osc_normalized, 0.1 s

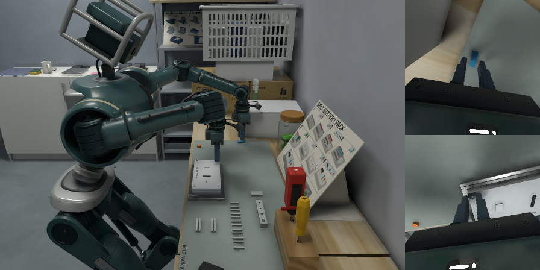R 365 163 67, 0 0 -100, 0 -100 0, 16. L 481 433 43, 0 0 -100, 22 -98 0, 24. Base. Camera 355 -1007 643, -4 92 -38, 100 3 -1

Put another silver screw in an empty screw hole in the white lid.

[0.003, -0.010, 0.034, 0.000, 0.000, 0.000, 0.71, 0.000, 0.000, 0.000, 0.000, 0.000, 0.000, 0.56, 0.000, 0.000, 0.000]
